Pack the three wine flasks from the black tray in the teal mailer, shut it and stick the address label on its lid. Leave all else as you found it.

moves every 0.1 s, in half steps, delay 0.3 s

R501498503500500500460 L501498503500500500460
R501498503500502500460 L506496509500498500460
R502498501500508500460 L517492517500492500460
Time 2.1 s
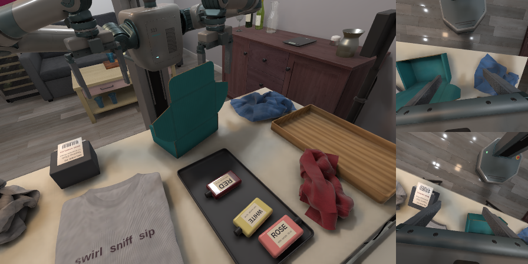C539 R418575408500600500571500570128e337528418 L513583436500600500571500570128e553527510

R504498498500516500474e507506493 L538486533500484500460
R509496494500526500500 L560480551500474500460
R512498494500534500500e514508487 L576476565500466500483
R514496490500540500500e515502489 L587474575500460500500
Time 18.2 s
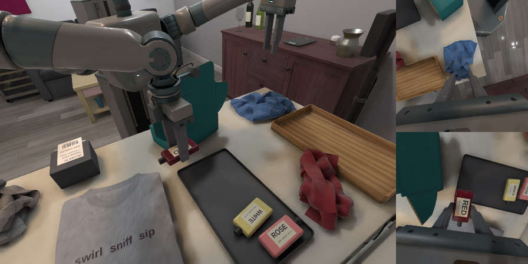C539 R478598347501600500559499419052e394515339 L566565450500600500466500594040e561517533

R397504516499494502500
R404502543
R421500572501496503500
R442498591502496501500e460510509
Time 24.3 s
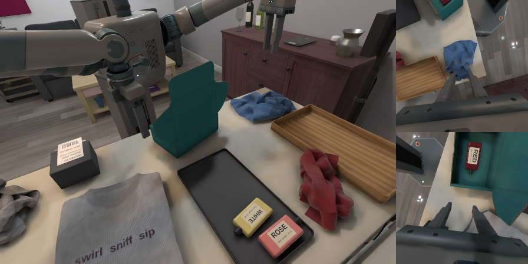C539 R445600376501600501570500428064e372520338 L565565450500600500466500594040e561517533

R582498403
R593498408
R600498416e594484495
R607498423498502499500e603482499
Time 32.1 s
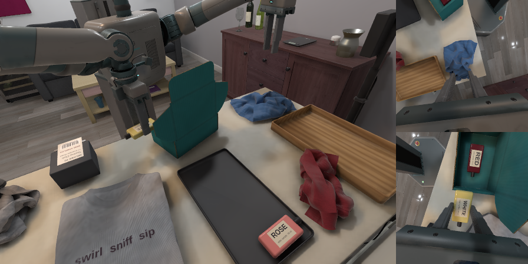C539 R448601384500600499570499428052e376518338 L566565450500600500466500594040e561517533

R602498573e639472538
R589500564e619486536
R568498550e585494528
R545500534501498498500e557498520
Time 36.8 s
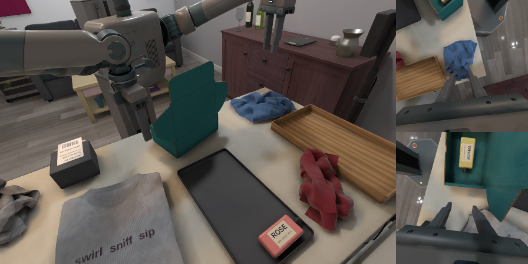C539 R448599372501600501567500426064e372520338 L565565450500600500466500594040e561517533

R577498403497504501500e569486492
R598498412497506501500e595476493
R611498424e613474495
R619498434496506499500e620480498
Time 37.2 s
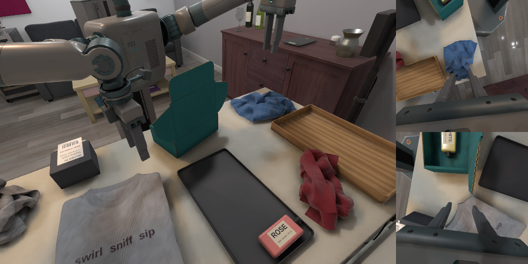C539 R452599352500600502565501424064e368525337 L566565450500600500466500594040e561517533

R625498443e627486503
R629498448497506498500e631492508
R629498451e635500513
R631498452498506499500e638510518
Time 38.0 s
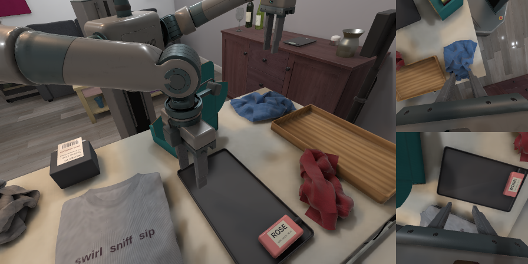C539 R493599329499600501559502420064e407520338 L566565450500600500466500594040e561517533

R616510459497504498500e651550556
R604524465497506498500
R579540474
R556550483497504498500
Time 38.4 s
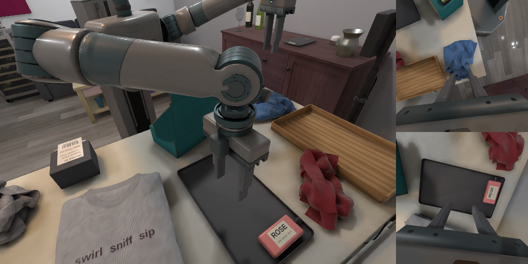C539 R515599320499600501557501418064e431524345 L566565450500600500466500594040e561517533

R530550492
R514542497498502499500
R504526501
hold
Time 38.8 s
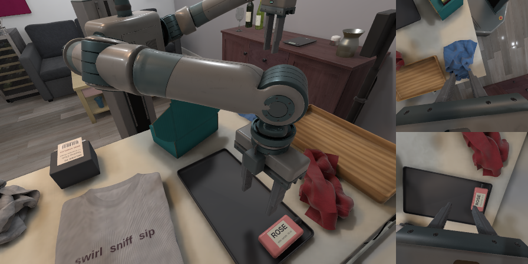C539 R529607316500600501555501416064e451534354 L566565450500600500466500594040e561517533

hold
hold
hold
hold
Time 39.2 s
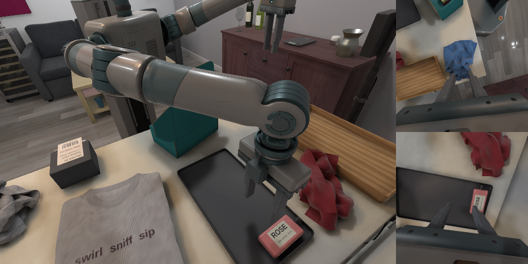C539 R530611315500600500554500416064e455539355 L566565450500600500466500594040e561517533

B507499500
B518498500
B529496500
B534496500
B532496500
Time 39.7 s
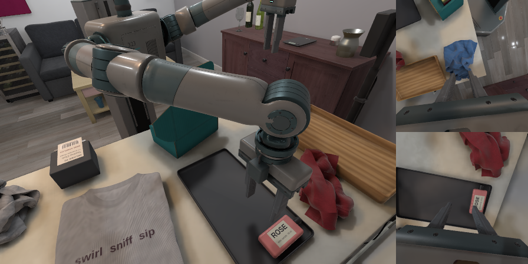C539 R531610314500600500554500416064e455539355 L566564450500600500466500594040e561517533

B523497500
hold
hold
R490492508
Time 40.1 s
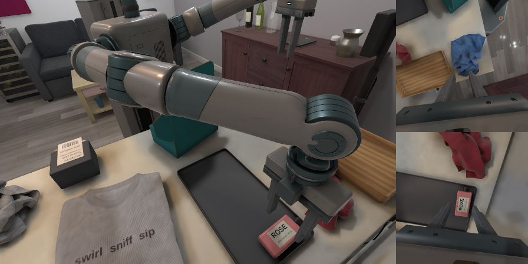C539 R542613304499600500554501416064e465539346 L578566439500600500466499594040e571517523

hold
hold
hold
hold
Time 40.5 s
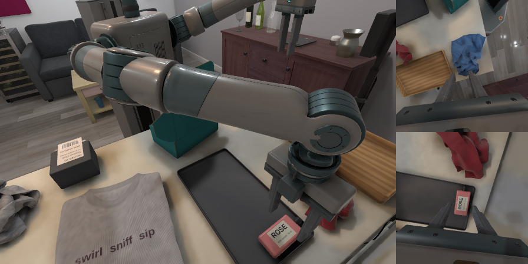C539 R541610305500600500555500416064e465538344 L576564440500600500466501594040e572517523

hold
hold
hold
hold
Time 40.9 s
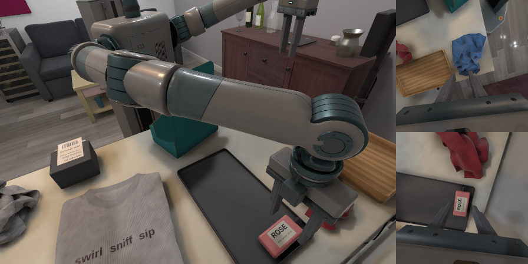C539 R542612304500600500554500416064e466539344 L578565439500600500466500594040e572517522

R496508502
R496516502
R495532504
R495544504
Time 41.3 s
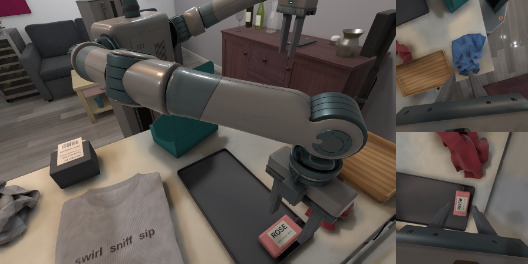C539 R542611304500600500554500416064e466539344 L577565439500600500466500594040e572517522

R496548502
R496544502
R496532502
R496520502
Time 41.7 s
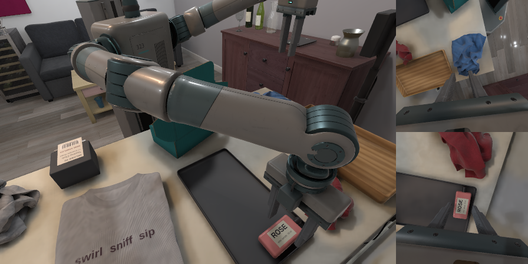C539 R542618304500600500555500416064e466541343 L577565439500600500466500594040e572517522

R496510502
hold
hold
hold
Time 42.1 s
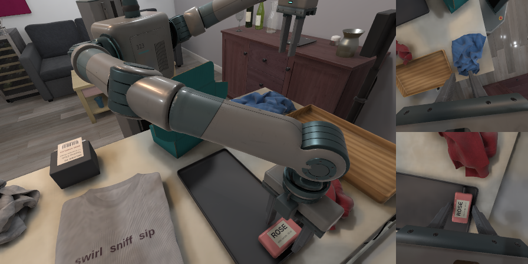C539 R541623304500600500554500416064e466545343 L577565439500600500466500594040e572517522

R498498503500500500493
hold
R498498503500500500493
hold
R496498502500500500493
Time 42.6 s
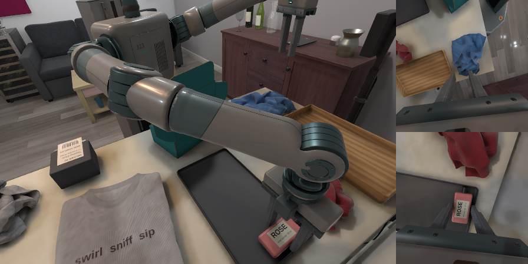C539 R541624304500600500554500416057e466545343 L577565439500600500466500594040e572517522

hold
hold
R496498502500500500504
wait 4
R496496502
R496490502
R494476505500498500500
R490460510500494500500
R482444519500488500500
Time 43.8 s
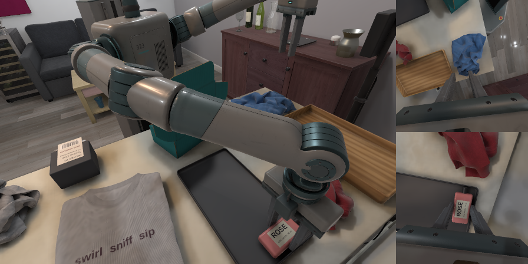C539 R541624304500600500554500416052e466545343 L577565439500600500466500594040e572517522

R473428528501480498500
R464418538501474498500
R455412547501466498500
R453418550500464500500
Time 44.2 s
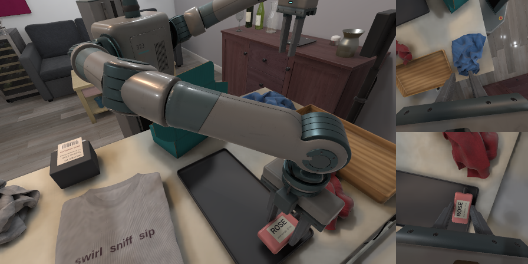C539 R540618306499600500557500418052e463541341 L577565439500600500466500594040e572517522

R456426545502466501500
R467442538502474501500e469462496
R476458527502482501500
R485474519502488501500
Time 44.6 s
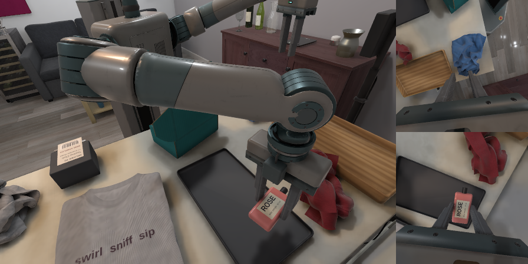C539 R534604313501600500571499430052e451529336 L577565439500600500466500594040e572517522

hold
R495494504500498500500
hold
hold
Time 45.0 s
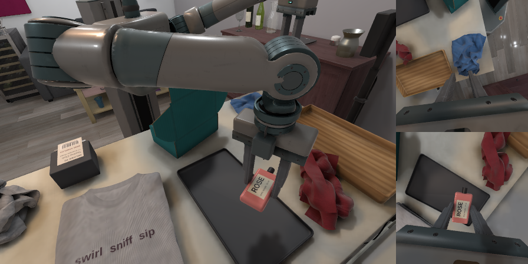C539 R529596318500600500580500440052e445523335 L577565439500600500466500594040e572517522

hold
B498501497
B494506488
B487512476
